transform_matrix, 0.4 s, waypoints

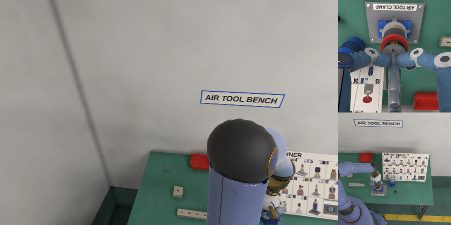R 226 -275 172, 0 0 -100, 80 60 0, 9, tips 0 -13 134, 10 6 134, -11 6 134. Base. Camera 27 125 789, 83 -25 -51, -28 -96 0
matrix: -0.604 0.797 -0.003 0.226 0.797 0.604 0.000 -0.275 0.002 -0.002 -1.000 0.172; gripper: 0.009; thumb: 0.000 -0.013 0.134; index: 0.010 0.006 0.134; middle: -0.011 0.006 0.134
base: 0.000 0.000 0.000

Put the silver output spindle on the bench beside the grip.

matrix: -0.610 0.792 -0.003 0.225 0.792 0.610 0.000 -0.276 0.002 -0.002 -1.000 0.181; gripper: 0.000; thumb: 0.000 -0.008 0.129; index: 0.003 0.002 0.128; middle: -0.002 0.001 0.127
